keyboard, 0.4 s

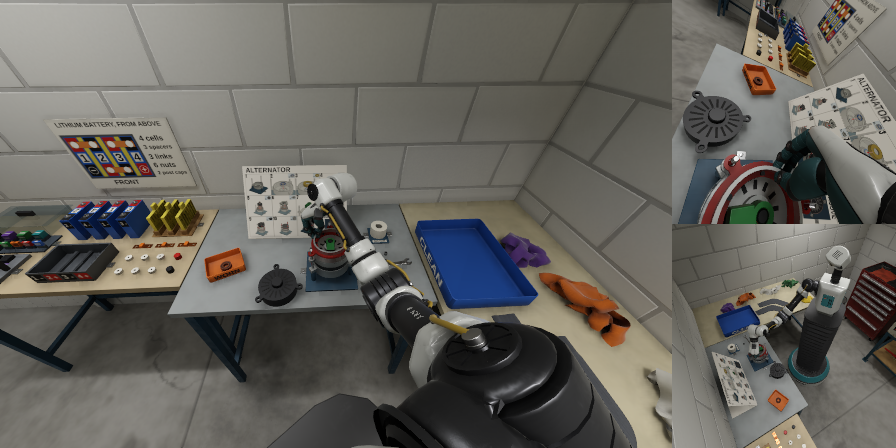R -68 569 588, 9 100 -4, -89 10 45, 0, tips 15 41 123, 24 53 125, 6 52 124, -10 43 56, -22 42 51. Base. Head -37 41. Camera 733, 0 66 75, 100 0 0

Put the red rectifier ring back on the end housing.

> f18 index 0 -1 0
